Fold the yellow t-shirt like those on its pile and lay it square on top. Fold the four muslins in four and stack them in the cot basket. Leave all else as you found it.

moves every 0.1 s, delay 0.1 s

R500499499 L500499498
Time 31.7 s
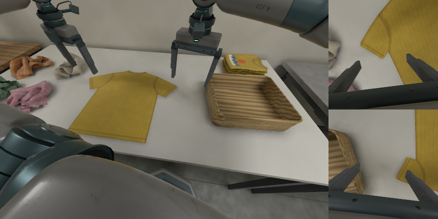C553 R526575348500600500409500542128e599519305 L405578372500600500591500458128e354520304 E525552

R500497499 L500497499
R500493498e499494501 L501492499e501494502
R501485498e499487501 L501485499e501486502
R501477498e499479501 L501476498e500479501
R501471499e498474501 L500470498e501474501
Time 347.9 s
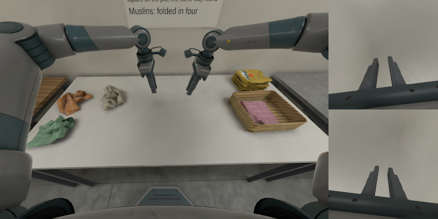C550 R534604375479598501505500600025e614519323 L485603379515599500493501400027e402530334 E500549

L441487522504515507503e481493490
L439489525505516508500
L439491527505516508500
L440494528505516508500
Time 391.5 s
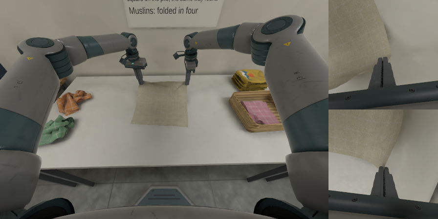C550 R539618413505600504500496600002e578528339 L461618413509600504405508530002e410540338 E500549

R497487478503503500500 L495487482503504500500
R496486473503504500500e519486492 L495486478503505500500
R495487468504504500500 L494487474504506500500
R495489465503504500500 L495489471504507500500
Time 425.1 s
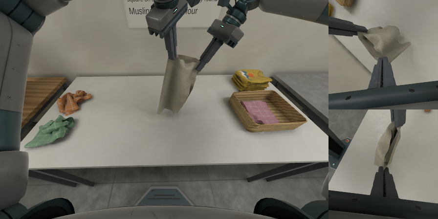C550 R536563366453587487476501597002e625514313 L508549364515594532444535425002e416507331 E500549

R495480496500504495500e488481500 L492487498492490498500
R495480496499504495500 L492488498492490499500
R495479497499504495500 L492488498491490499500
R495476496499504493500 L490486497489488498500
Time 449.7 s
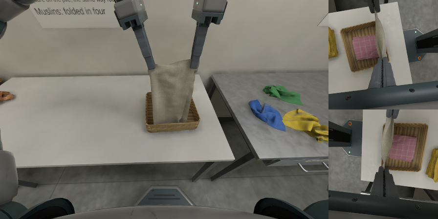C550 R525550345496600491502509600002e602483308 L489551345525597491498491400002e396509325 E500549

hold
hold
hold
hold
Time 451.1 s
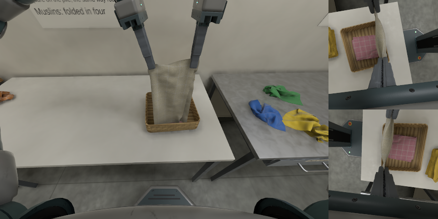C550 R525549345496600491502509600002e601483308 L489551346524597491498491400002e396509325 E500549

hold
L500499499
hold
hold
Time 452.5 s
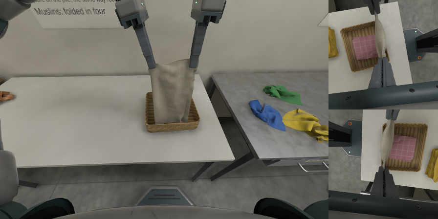C550 R525549345496600491502509600002e601483308 L490550346524597491498491400002e397509325 E500549

R501506502 L500507502
R502509505 L500510505
R502513508499500500500 L500514508499500500500
R502516511 L501516511
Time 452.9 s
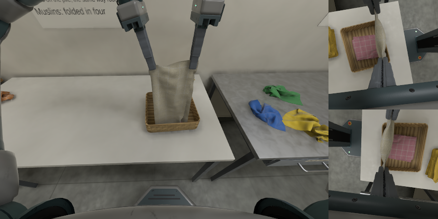C550 R525551346496600491502509600002e601484309 L490553347524597491498491400002e397510326 E500549

R502517516498500500500 L501518516498500500500
R502517521498500500500e491513516 L500517521498501501500
R501516526497500500500e488515518 L500516526497501501500
R501515529497499500500e485516519 L500515529497501501500
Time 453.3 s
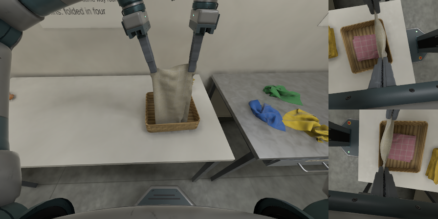C550 R525557351496599489501511599002e600488313 L490558351524596489498489401002e398515328 E500549

R501515531497500500500e484518520 L500514531497500500500
R501514532498500500500 L500514532498500500500
R501514532498500500500 L500515532498500500500
R501515531 L500516531e517512510
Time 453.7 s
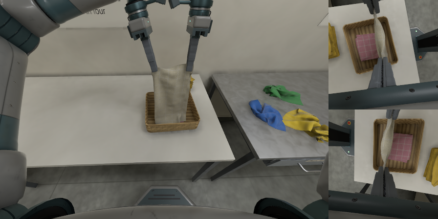C550 R525562361496599485501515599002e595493319 L490563361524596485497485401002e403519332 E500549

R501516531498500500500 L500516531499500501500e520510510
R501516530 L499516531499500501500e520510509
R501516530499500499500 L499517530e521512510
R501517530499500499500 L499517530499500500500e522513510
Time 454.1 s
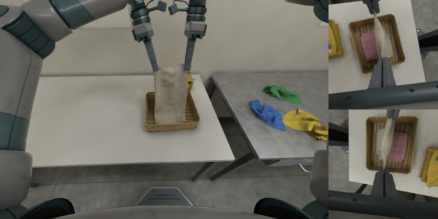C550 R526568373496598482501518598002e589500325 L491569374524595482496482402002e409523335 E500549

R501518530 L500518529e523513510
R501519529 L500519529e523514509
R501521527502500500500 L500521527e522513508
R501523524 L500523525502500501500
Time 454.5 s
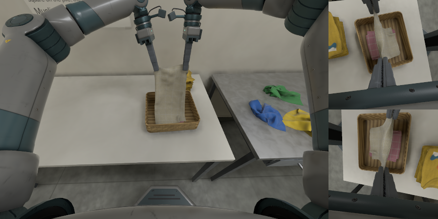C550 R526574383496598480501520598002e582506331 L491575383524595480496481402002e416527338 E500549

R501525520504500500500 L499526521504499501500
R500527516506500500500 L500527516506499501500
R500526510508500500500 L499526510508499500500
R500524504509500500500 L499524504509499500500
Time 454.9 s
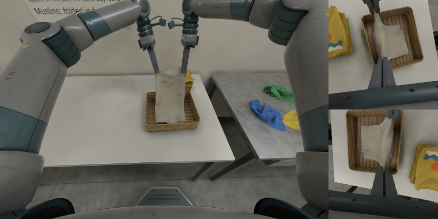C550 R526584392496598483501517599002e579512334 L491585392524596483497484401002e419532339 E500549

R501520500509500500500 L499519500509499500500
R501515499508500500500 L500516498508499500500
R501510499506500500500 L500511498
R500506499504500500500 L499507499503499500500
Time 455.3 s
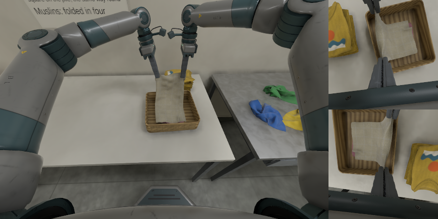C550 R526592393496600493501507600002e584514333 L491592394524597493498493400002e414535339 E500549

R500503499 L499503499
hold
L500499499501500500500
L500499499
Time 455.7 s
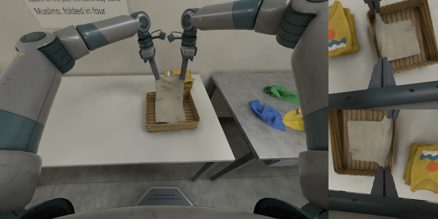C550 R526594394496600496501504600002e585513333 L491594394524597496499496400002e412536338 E500549

hold
hold
R501496497 L499496497
R501492496 L499492496499500501500
R500484493499500500500 L499484493498500501500e504491499
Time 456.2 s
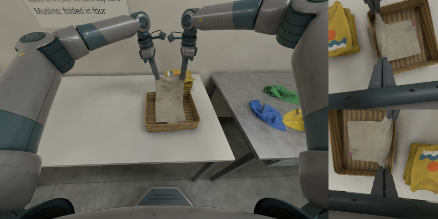C550 R526593393496600496501504600002e585513333 L491594394524597496498497400002e412536338 E500549

R500477491497500500500 L500478491497501501500e507487499
R500469487496500500500e494487496 L499469487496501501500
R500462482495500500500 L500463482496501500500
R500457477 L499457477496500500500
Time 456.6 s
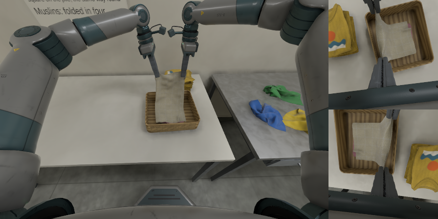C550 R526587391496600494501506600002e585510332 L491588391524597493498494400002e412532338 E500549

R500454471 L499455471
R500455466 L499454466
R500455462 L499456462500500501500e489475490
R500456463 L500456463e491474489
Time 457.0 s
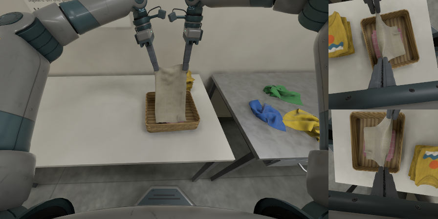C550 R526572382496600491501509600002e588502327 L491573383524597490498491400002e410525335 E500549

R500454467501500500500 L499455466501500500500e492473489
R500451473502500500500 L500451472502500500500e497473489
R500447479505500500500 L499448479504500500500e498471488
R500447484506500499500 L500447484506499500500
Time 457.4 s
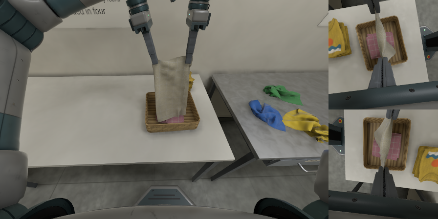C550 R526557371496600493501507600002e592492320 L490558372524597492498492400002e406515331 E500549

R500449489506500499500e496475481 L500449489507499500500
R500457498506501500500 L500457498507499501500
R500465508505501500500 L500465508506500501500
R501474518505500500500 L500474518505500500500
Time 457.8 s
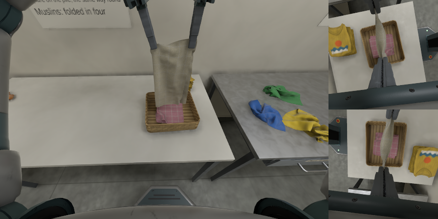C550 R525542368496600499501501600002e592483313 L490543368524597499499499400002e406505327 E500549

R501480524504500499500 L500480524504499500500
R501485524504500499500 L500485524503499500500
R500488521 L499488521503499501500
R501491514502500500500 L500491515
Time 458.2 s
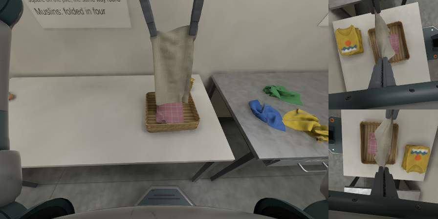C550 R526532375496600505502495600002e588482313 L491533375524597504499504400002e411502327 E500549

R501494509502500500500 L500494509
R501497505 L500497504
L500499501501500500500
hold
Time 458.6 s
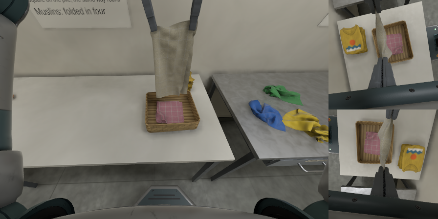C550 R526530379496600507502493600002e585482314 L491531380524597506500506400002e414501327 E500549

L499499499
R500499498
hold
hold
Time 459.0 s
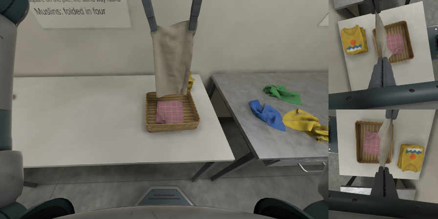C550 R526530380497600507502493600002e585482314 L491531380524597506499507400002e414501327 E500549

hold
B500503500
B500512500
B500524499
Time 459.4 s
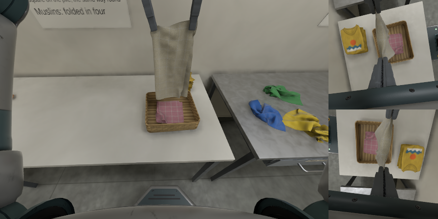C550 R526530380496600507502493600002e585482314 L491531380524597506499507400002e414501327 E500549

B500535499
B500546499
B500555499
B500562498
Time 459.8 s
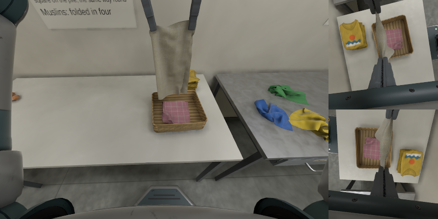C550 R525530380496600507502493600002e581482314 L490531380524597506499507400002e409501327 E500549

B500566498
B500568498
B500568498
B500567498
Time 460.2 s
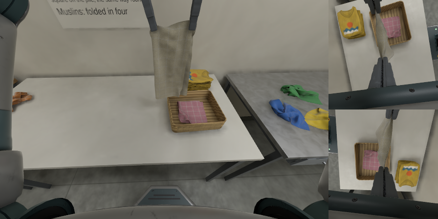C550 R526530380496600507502493600002e585482314 L491531380524597506499507400002e414501327 E500549

B500563498
B500557498
B500548499
B500539499
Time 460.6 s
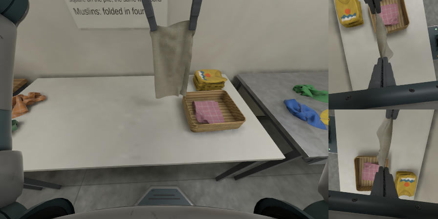C550 R526530380497600507501493600002e586482314 L491531380525597506500507400002e415501327 E500549

B500527499
B500516499
hold
hold
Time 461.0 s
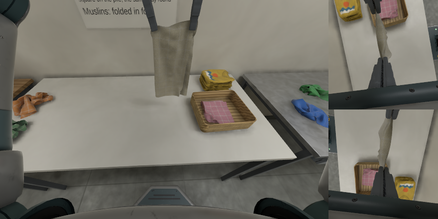C550 R526530380497600507502493600002e586482314 L491531380525597506499507400002e415501327 E500549

hold
hold
hold
hold
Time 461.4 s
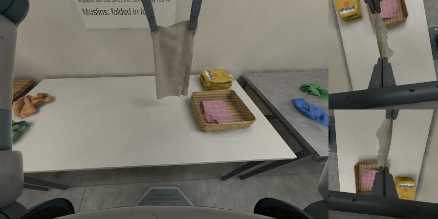C550 R526530380496600507502493600002e585482314 L491531380524597506499507400002e413501327 E500549

hold
L501499498
hold
hold
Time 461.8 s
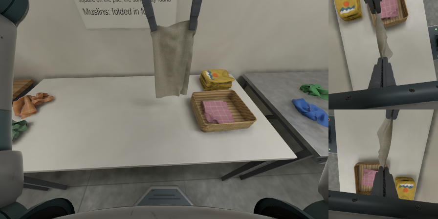C550 R526530380497600507502493600002e585482314 L491531380524597506500507400002e414501327 E500549

hold
hold
hold
hold
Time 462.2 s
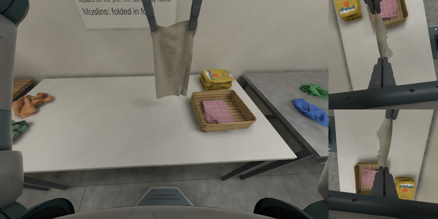C550 R526530380497600507502493600002e585482314 L491531380524597506499507400002e414501327 E500549

hold
hold
hold
R498500502 L498500502
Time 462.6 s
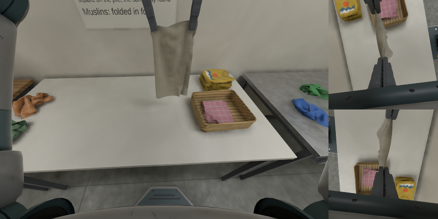C550 R526530380497600507502493600002e585482314 L491531380524597506499507400002e414501327 E500549

R496501506501500500500 L496501506501500500500
R492503515503499500500 L491504514503499500500
R488505522504499500500 L488506521504498500500
R484509531505499500500 L484511529505498500500
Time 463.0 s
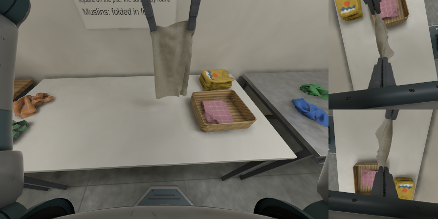C550 R525531382496600508501492600002e583483315 L490532382524597507500508400002e414502328 E500549

R482514536506499500500 L483515534506498500500
R484519539507499500500 L483520537507497500500
R487522538508498500500 L487522537508497500500e497514506
R492523536508498500500 L492524535508497500500e499514506
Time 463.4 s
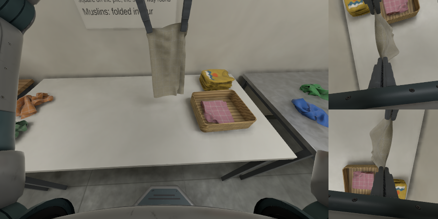C550 R520534392496599513500487599002e576487321 L485535392524596513502513401002e412506329 E500549

R496525533507499500500 L496524532507498500500
R499525528506500500500 L498525528506499500500
R500526524505500500500 L500526523505499500500
R500523518505500500500 L500524518504499500500
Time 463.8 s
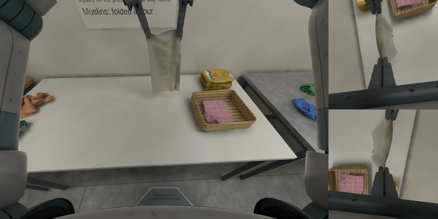C550 R517544406496598521499479598002e572493325 L482545405524595522505521402002e412510331 E500549

R501520513 L500519513
R501513508503500500500 L500513508502500500500
R501509504 L500509504
R501507501e498503502 L500507501
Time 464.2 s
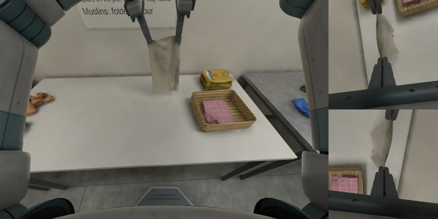C550 R517551412496597525498475597002e572497328 L482552411524594525505524403002e412515333 E500549

R500507498 L500508498501500500500
R500511495 L500511495
R500516490 L500517491
R501523485 L500522486e488510500
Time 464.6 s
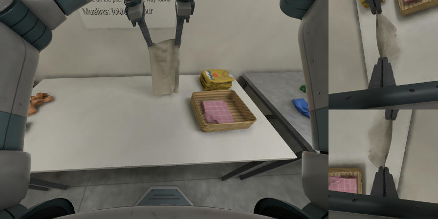C550 R517554412496597526498474597002e572497328 L482555411524594526505525403002e410517333 E500549

R502526480 L501526480
R502528471499500500500 L501528471499500500500
R501528462 L501529462498500500500
R501529457 L501530457
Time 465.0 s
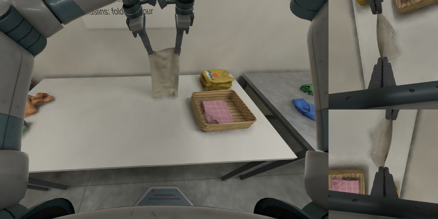C550 R517563406496597526499474597002e579497327 L482565405524593527505526404002e404520332 E500549

R501530455499500501500 L501530455e476512493
R501531455 L501531455
R502532456e516500495 L501532456
R501532457499500500500 L501533457
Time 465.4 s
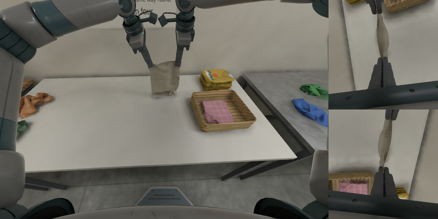C550 R517574392496597525499475597002e588496324 L482575391524594526505525403002e395524330 E500549

R501533457 L500533457
R501533457 L500533457
R502533458499500501500 L501534458
R502534458499499502500e510506500 L502534459e490513497
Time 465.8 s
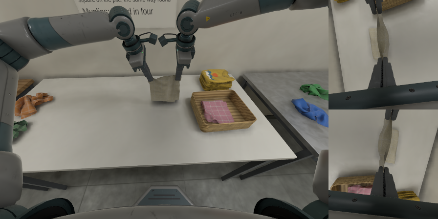C550 R517586377496597525499475597002e592496322 L483587377524594525505525403002e388529327 E500549

R501532461499499504500e510507500 L501533461
R501522472 L501522472
R501511485 L500511485
L500502495
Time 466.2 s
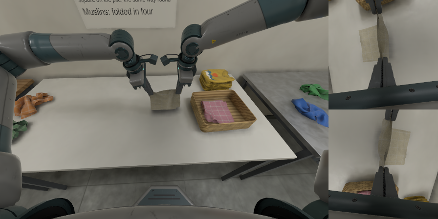C550 R518597365493597525499475597002e596497322 L483598364524594525505525403002e385533326 E500549

hold
hold
hold
hold
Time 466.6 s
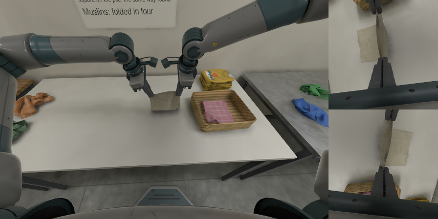C550 R518598364493597524499476597002e596497322 L483599363524594525505524403002e385534326 E500549

hold
R501498499
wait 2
R501499499
hold
R501506492500500501500 L500506492
R501517479500500502500 L500518479
R501529467500500504500 L500529468
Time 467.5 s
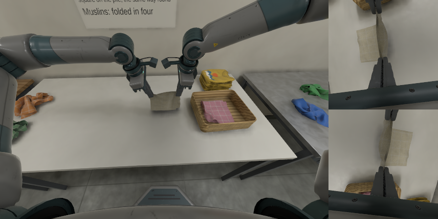C550 R518598363492597524499476597002e596497322 L483600362524594525505524403002e385534326 E500549

R501534462500499505500 L501535462
R502537461500499505500 L501536461
R502537462500499506500e510522508 L501538461
R502539462500499507500e512528509 L501539462
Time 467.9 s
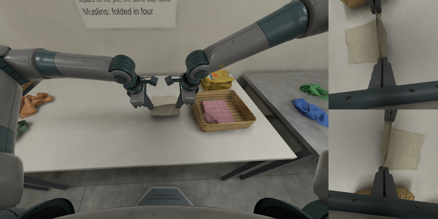C550 R518610351487596524499475597002e599502323 L483612350524594525505525403002e383540327 E500549

R501539462499499508500e515535510 L501539463
R502539463499499508500e518542510 L500539464
R502537467499499508500e519545509 L500537468
R502533472500499508500e519546506 L500534472
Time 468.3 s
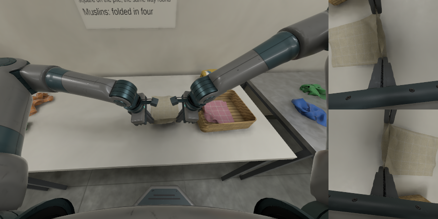C550 R518624339478595524500476597002e604513326 L484625338524594525505524403002e384549328 E500549

R501529477500500508500e523548503 L500531478
R501524481500500507500e525548500 L499527482
R501519485500500506500e525546497 L499522486
R501514490500499505500e521536495 L499517490
